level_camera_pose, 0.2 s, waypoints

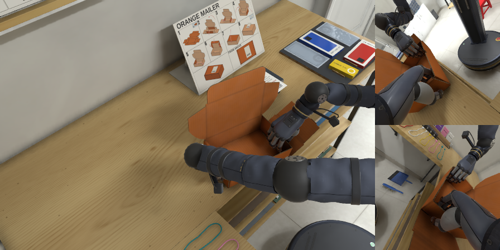R 324 969 724, -2 100 5, -83 1 -56, 13, tips 15 32 124, 21 60 125, 4 60 125, -13 61 121, -27 62 110. L 116 977 602, -5 99 11, -91 0 -41, 24, tips 16 -38 123, 21 -78 125, 4 -76 125, -13 -74 121, -28 -75 109. Base. Camera 1855, 0 76 65, 100 0 0
R581742431498600505417501444013t500500500i500500500m500500500r500500500l500500500 L529744401495599511409500459024t500500500i500500500m500500500r500500500l500500500 B500500500

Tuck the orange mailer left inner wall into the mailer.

R582743431498600505418501443005t500503500i500495500m500495500r500496500l500494500 L529744401495599511409500459008t500497499i500503500m500501500l500499500
